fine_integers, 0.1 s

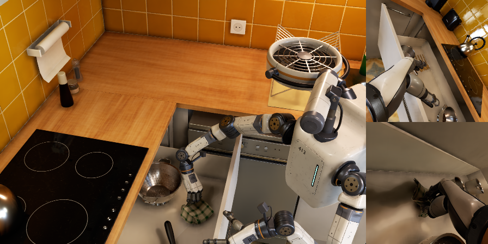R 308 -412 644, 8 -3 -100, -2 100 -3, 13, tips 16 31 124, 20 58 124, 4 60 125, -12 61 122, -28 57 109. L 504 26 1035, 26 -91 -32, -87 -37 32, 96, tips 15 12 123, 21 -106 124, 4 -106 125, -13 -107 122, -28 -104 102. Camera 1048 718 2176, -40 -67 -62, -86 51 0
30796,-41193,64368,-250,30584,-449,1273,1557,3148,12392,2048,5821,12442,397,6021,12501,-1222,6078,12233,-2803,5682,10915,50383,2575,103501,18110,-9256,9947,9600,1501,1195,12310,2112,-10563,12425,399,-10616,12531,-1257,-10692,12153,-2816,-10436,10223

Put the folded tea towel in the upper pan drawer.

30796,-41272,64373,-236,30581,-464,1681,1557,2848,12392,2148,6121,12442,397,6321,12501,-1322,6378,12233,-2803,6082,10915,50384,2579,103497,18104,-9255,9946,9600,1500,1195,12309,2112,-10563,12425,399,-10616,12531,-1257,-10692,12153,-2816,-10435,10223
